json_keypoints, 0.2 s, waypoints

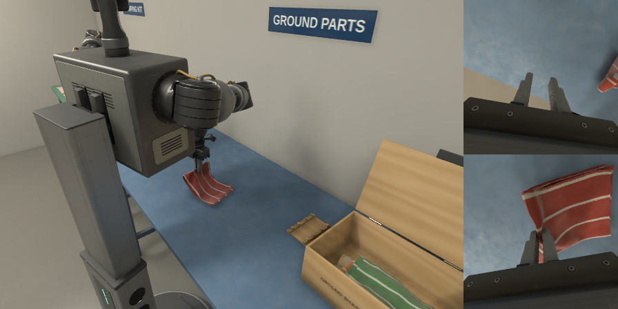R 402 108 98, 0 5 -100, -1 -100 -5, 9. L 399 379 241, 0 1 -100, 0 -100 -1, 29. Base. Camera -370 -711 803, 68 54 -49, 62 -79 -1
{"right": {"points": [402.3, 102.4, 217.7, 401.9, 122.4, 98.5, 401.7, 93.9, 97.2]}, "left": {"points": [399.1, 378.4, 361.2, 398.7, 354.9, 241.0, 398.5, 403.5, 241.4]}, "base": [0.0, 0.0, 0.000]}

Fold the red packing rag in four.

{"right": {"points": [403.1, 102.6, 218.8, 402.7, 121.5, 99.6, 402.5, 95.2, 98.4]}, "left": {"points": [399.5, 378.6, 362.0, 399.3, 355.1, 241.8, 399.1, 403.6, 242.1]}, "base": [-0.2, 0.0, 0.000]}
